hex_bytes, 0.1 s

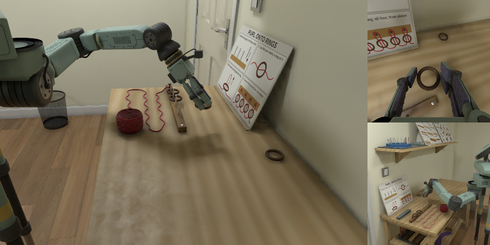R 80 346 779, 63 74 -22, -21 -11 -97, 53. Base. Camera 462, 2 49 87, 100 -4 0

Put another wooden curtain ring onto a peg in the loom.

77273176D7E780181F916800800800
